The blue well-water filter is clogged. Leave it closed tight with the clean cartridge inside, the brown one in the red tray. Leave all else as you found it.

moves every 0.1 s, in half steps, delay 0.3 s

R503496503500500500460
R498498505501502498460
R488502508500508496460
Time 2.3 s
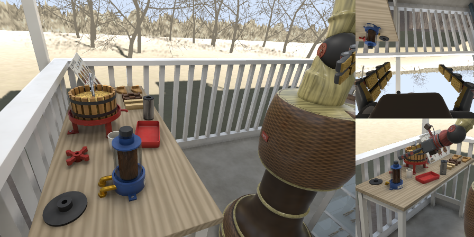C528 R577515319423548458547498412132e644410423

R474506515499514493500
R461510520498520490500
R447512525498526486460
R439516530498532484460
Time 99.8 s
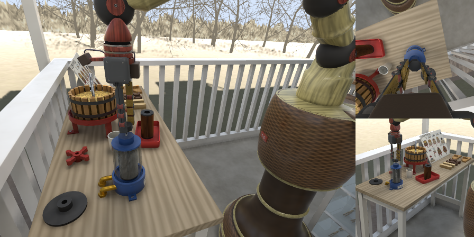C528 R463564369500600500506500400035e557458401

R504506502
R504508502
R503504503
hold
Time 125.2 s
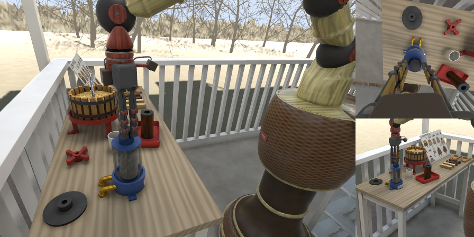C528 R464567369500600500441500580047e557459401

R503496503497390501500
R503496503498390499500
R502496501500390500500
R502496501499398502500
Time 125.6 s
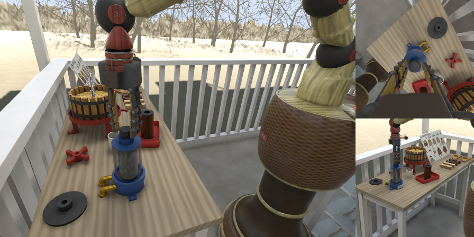C528 R463567369500600500401500514047e557459401

R504496502499434502500
Re486508496
hold
hold
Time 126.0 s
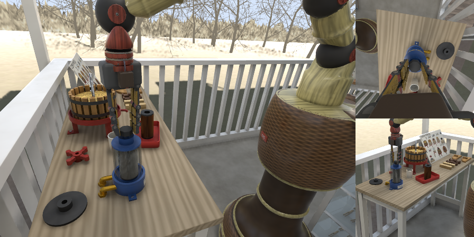C528 R463567369500600500418500443036e557459401

R504496502500544500500
R504496502500588500500
R504496502500608500500
R504496502500610500500
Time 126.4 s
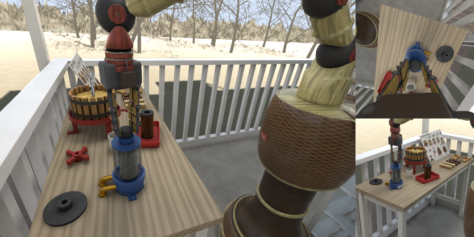C528 R463567369500600501419500441036e557459400

R504496502502610501500
R504496502502610501500
R504496502502610501500
R502496501500610500500
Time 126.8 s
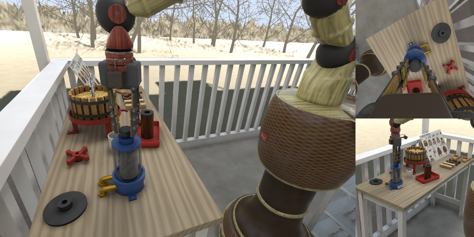C528 R463567369500600500401500515036e557459401

R502496501502610501500
R502496501502610501500
R502496501502610501500
R502496501501610503500
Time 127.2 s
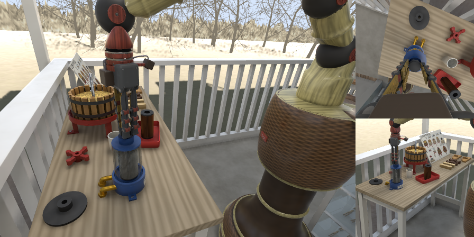C528 R463567369501600500441500581036e557459401

R502496501504610502500
R502496501504606502500
R502496501502588501500
R502496501502568501500
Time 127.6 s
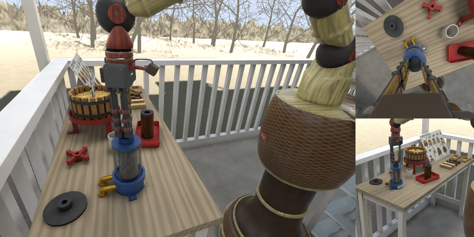C528 R464567369500600499517501599036e557459401

R502496501502558501500
R502496501502556501500
R502496501502556501500
R502496501502556501500
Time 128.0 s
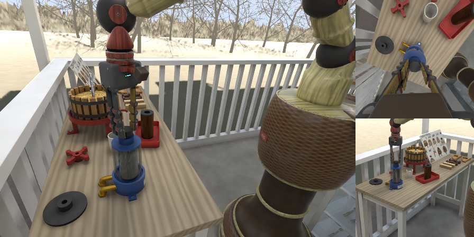C528 R464567369500600499569500573036e557459401

R502496501500556500500
R501496503500554500500
R501496503500544500500
R501496503500530500500
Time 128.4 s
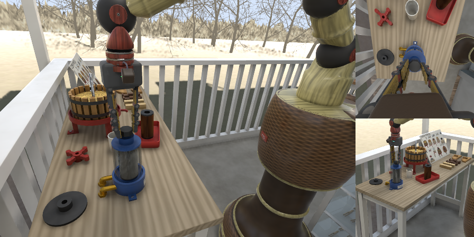C528 R464567369500600500591500541036e557459400

R503496503500494500500
hold
hold
hold
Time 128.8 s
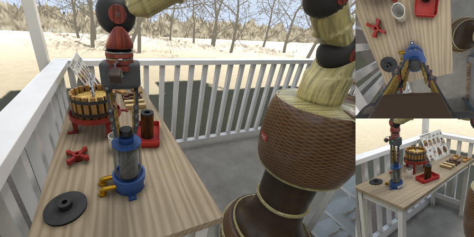C528 R464567369500600500598500517036e557459400

hold
R503496503500496500518
hold
hold
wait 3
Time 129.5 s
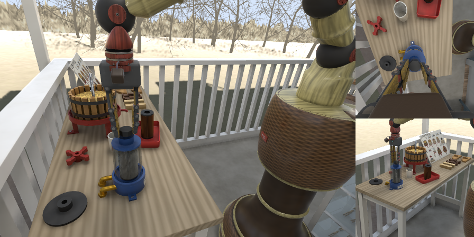C528 R464567369500600500597500523037e557459401

R504492502500500500526
R504480502
R502464501499498502500
R502446501498494505500
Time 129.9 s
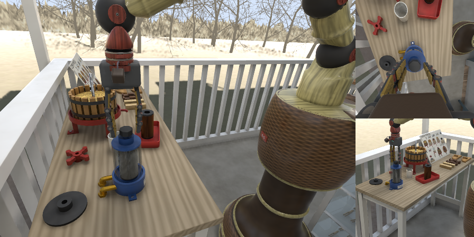C528 R464567369500600500597500524054e557459401

R503434503497490512500
R508430506495484517500
R515432506494478524500
R525440509495476526500
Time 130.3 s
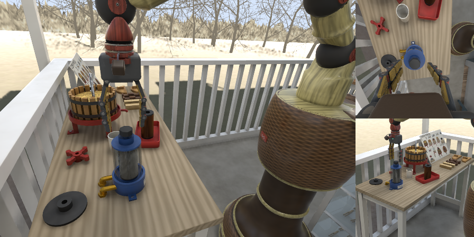C528 R464561369499600499597501526080e559455401

R534446513495474526500
R547456516497474527500
R557462521497476527500
R566468525499476526500
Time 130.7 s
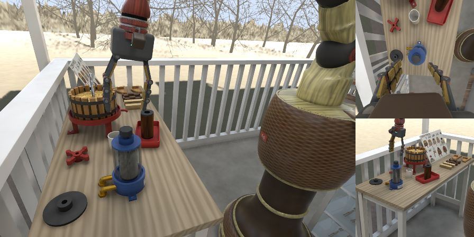C528 R466548370483598495591517539080e571441405

R568472525499478526500
R562478523501480522500
R551482518503484519500
R534486513502488514500
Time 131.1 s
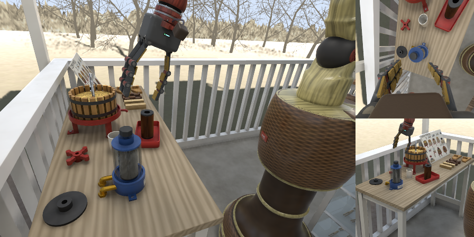C528 R477541373466593488577535554080e589427412

R523492508500494509500
R511494505
hold
hold
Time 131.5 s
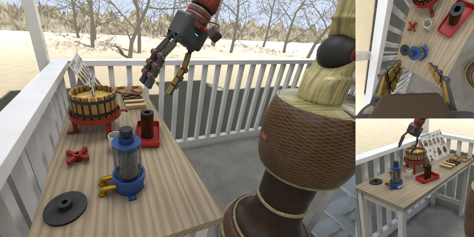C528 R488537377454587484563545563080e603420416

R503496503
hold
hold
hold
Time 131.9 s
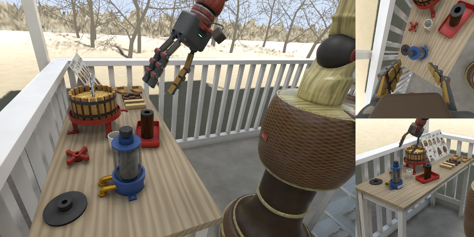C528 R489537377452586484562546563080e605419417

hold
hold
hold
hold
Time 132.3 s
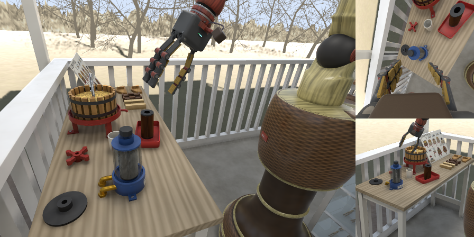C528 R489537377452587484562546563080e605419417

hold
hold
hold
hold
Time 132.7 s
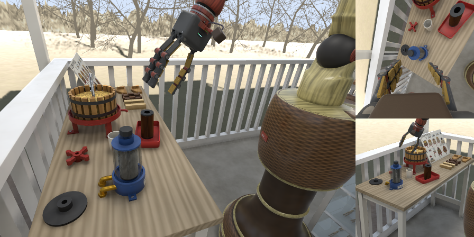C528 R489537377452587484562546563080e605419417

hold
hold
hold
hold
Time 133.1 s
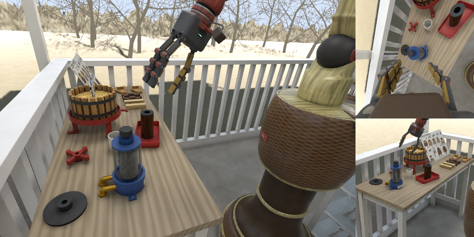C528 R489537377452587484562546563080e605419417

done
